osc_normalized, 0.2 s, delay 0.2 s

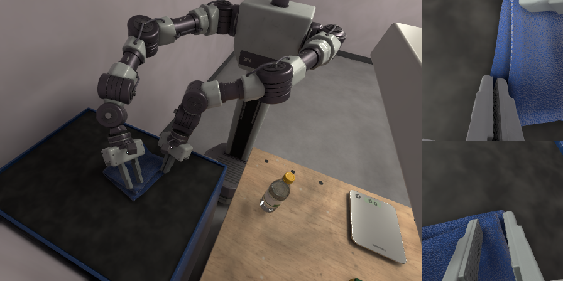R 755 -191 44, 43 50 -75, 90 -23 37, 28. L 657 -156 7, 54 -14 -83, -24 -97 0, 4. Camera 934 97 613, -62 -21 -76, -41 91 9

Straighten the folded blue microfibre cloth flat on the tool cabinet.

[0.012, 0.006, -0.044, 0.012, 0.061, 0.002, 0.41, 0.009, 0.001, -0.001, 0.000, 0.000, 0.000, 0.87]
